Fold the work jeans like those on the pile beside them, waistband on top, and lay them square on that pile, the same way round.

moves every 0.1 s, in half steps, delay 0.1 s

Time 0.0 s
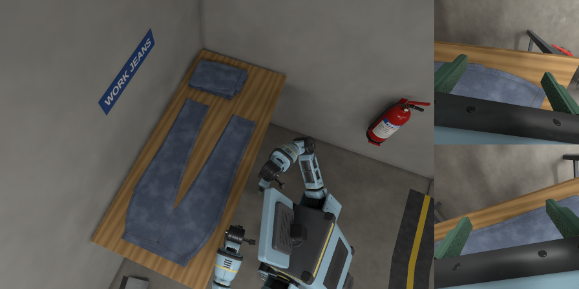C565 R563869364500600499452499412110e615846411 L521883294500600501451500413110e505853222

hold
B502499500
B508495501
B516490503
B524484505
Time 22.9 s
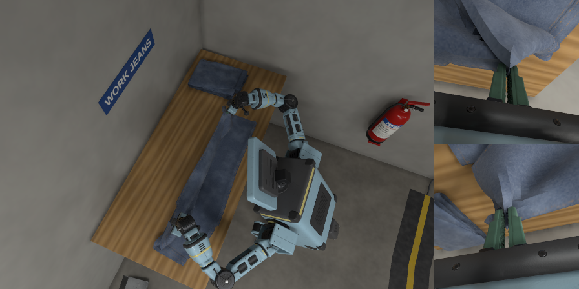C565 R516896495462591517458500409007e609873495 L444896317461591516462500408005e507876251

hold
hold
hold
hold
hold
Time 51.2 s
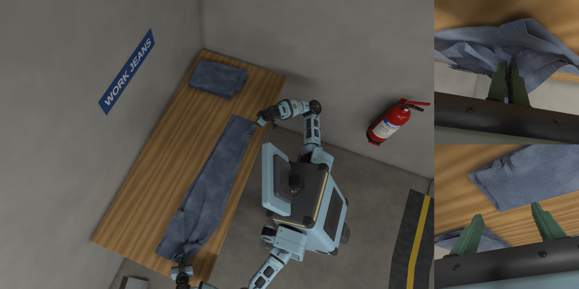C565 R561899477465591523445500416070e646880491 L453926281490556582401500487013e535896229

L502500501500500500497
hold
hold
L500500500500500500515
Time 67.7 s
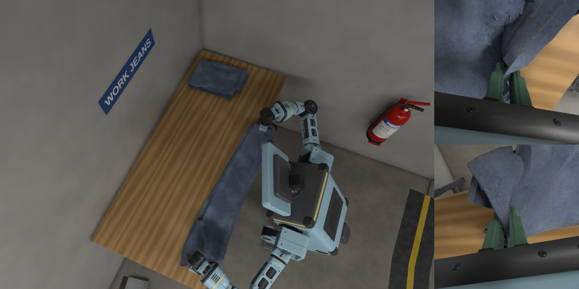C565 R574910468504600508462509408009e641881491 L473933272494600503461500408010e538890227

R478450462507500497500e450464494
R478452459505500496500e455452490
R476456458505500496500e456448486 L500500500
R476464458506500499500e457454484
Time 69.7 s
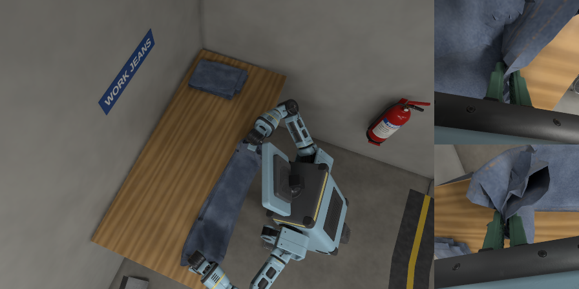C565 R555888431511596524463526411009e601852472 L473933272494600503461500408010e538890227

hold
hold
R501498498
hold
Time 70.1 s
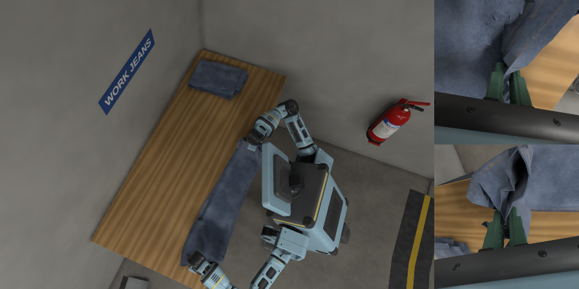C565 R555888431511596524463526411009e601852472 L473933272494600503461500408010e538890227

hold
R500500500
hold
hold
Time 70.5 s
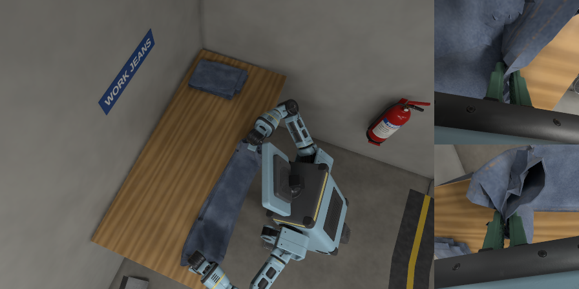C565 R556888431511596524463526411009e601852472 L473933272494600503461500408010e538890227

hold
hold
hold
hold
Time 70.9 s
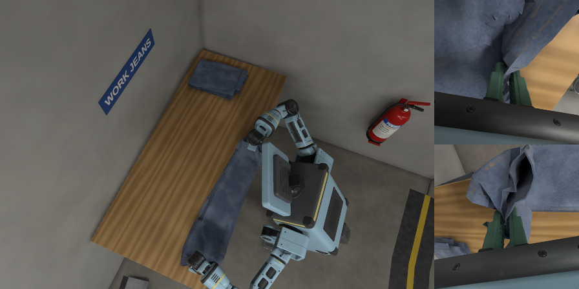C565 R556888431511596524463526411009e601852472 L473933272494600503461500408010e538890227

hold
hold
hold
hold
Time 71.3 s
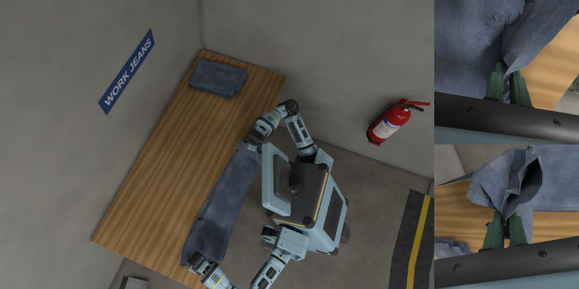C565 R556888431511596524463526411009e601852472 L473933272494600503461500408010e538890227

hold
hold
hold
hold
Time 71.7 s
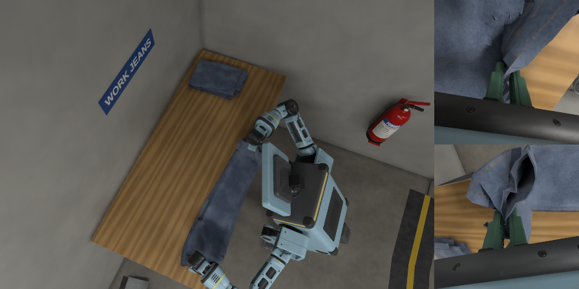C565 R556888431511596524463526411009e601852472 L473933272494600503461500408010e538890227

hold
hold
hold
hold
L502500501
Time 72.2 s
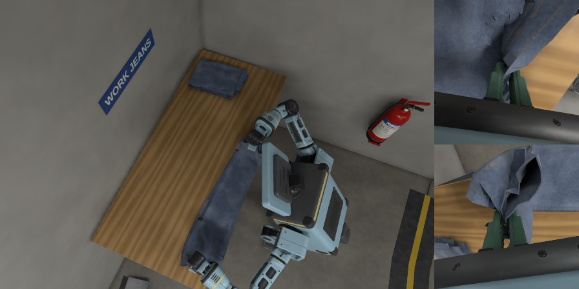C565 R556888431511596524463526411009e601852472 L473933272494600503461500408010e538890227

L502500504 B500502500
L503500507 B500504500
L503500510 B500506500
L505500514 B500508500
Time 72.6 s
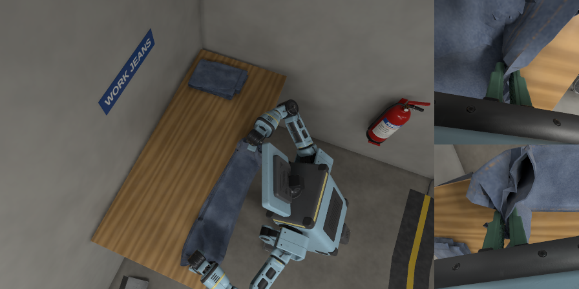C565 R555888430511596524463526411009e601852472 L473933272494600502461500408010e537890226

L507500517 B500509500
L509500519 B500510500
L509500521 B500512500
L511500523 B500513500
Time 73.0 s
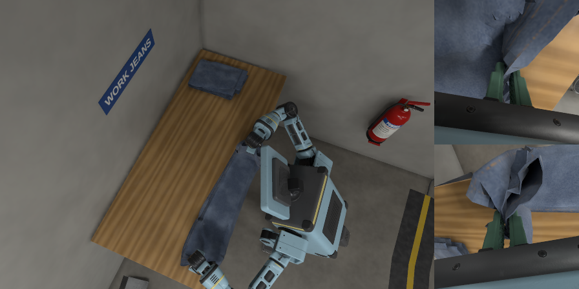C565 R554888426511596524463526411009e600852468 L473933272494600502461500408010e535890223

L511500525 B500514500
L512500528 B500515500
L513500529 B500515500
L514500528 B500516500
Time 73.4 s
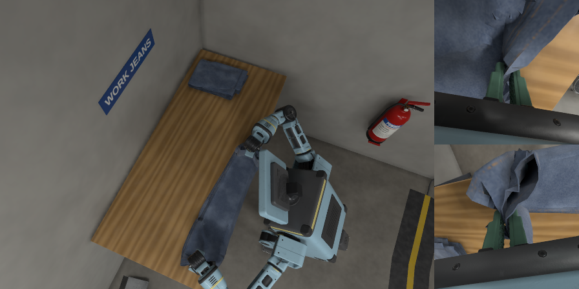C565 R551888420511596524463526411009e597852463 L473933273494600502461500408010e531891219

L513500529 B500516500
L513500529 B500516500
L513500529 B500516500
L513500529 B500516500
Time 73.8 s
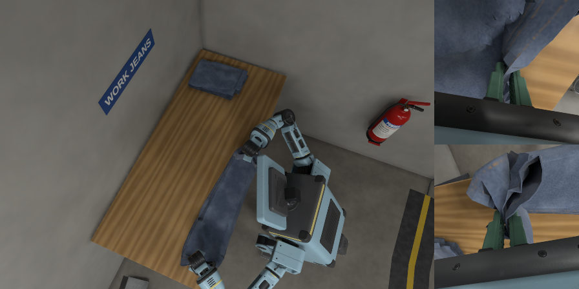C565 R548888414511596524463526411009e595852456 L473933272494600502461500408010e526891214

L512500528 B500516500
L512500528502500501500 B500515500
L511500525 B500514500
L511500523e493494507 B500513500
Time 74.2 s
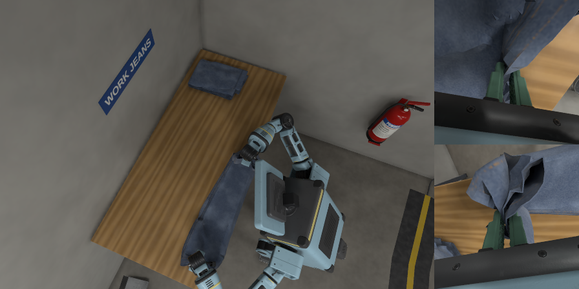C565 R546888408511596524463526411009e592852450 L473933272494600503461500408010e522891210

L511500523 B500512500
L509498521 B500511500
L507498517 B500509500
L505500514 B500507500
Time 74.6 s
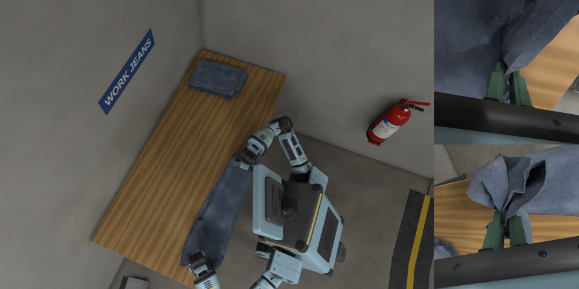C565 R544888403511596524463526411009e590852445 L473933272494600503461500408010e518891207

L505500511 B500506500
L504500508 B500505500
L502500504
hold
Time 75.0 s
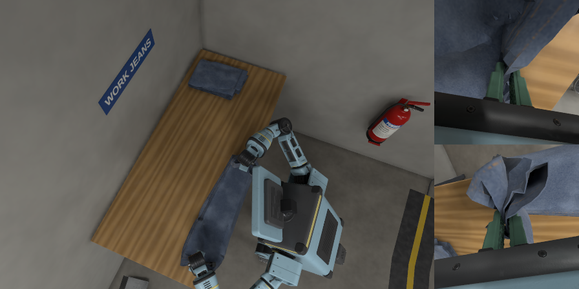C565 R543888401511596524463526411009e589852442 L473933272494600503461500408010e516891206

hold
hold
hold
hold
